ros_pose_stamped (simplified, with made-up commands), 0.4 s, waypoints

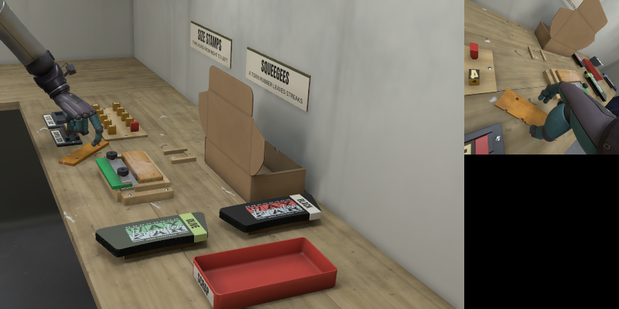R 501 192 45, 1 -1 -100, 89 -46 1, 56, tips 15 11 124, 24 82 125, 6 83 125, -10 41 66, -22 39 60. Base. Camera 676 -1388 631, 14 92 -37, 99 -14 4
pose: {position: {x: 0.5013, y: 0.1920, z: 0.0445}, orientation: {x: 0.856, y: 0.518, z: 0.002, w: 0.006}}
gripper: {position: 0.0564}
thumb: {thumb_x: 0.0149, thumb_y: 0.0110, thumb_z: 0.1243}
index: {index_x: 0.0238, index_y: 0.0820, index_z: 0.1252}
middle: {middle_x: 0.0064, middle_y: 0.0828, middle_z: 0.1253}
ring: {ring_x: -0.0096, ring_y: 0.0405, ring_z: 0.0658}
little: {little_x: -0.0215, little_y: 0.0393, little_z: 0.0596}
base: {forward: 0.0000, left: 0.0000, turn_left: 0.000}

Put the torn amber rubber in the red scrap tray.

pose: {position: {x: 0.5014, y: 0.1930, z: 0.0149}, orientation: {x: 0.855, y: 0.518, z: 0.004, w: 0.005}}
gripper: {position: 0.0566}
thumb: {thumb_x: 0.0145, thumb_y: 0.0105, thumb_z: 0.1242}
index: {index_x: 0.0237, index_y: 0.0822, index_z: 0.1257}
ring: {ring_x: -0.0096, ring_y: 0.0405, ring_z: 0.0652}
little: {little_x: -0.0214, little_y: 0.0394, little_z: 0.0596}
base: {forward: -0.0001, left: 0.0000, turn_left: 0.000}
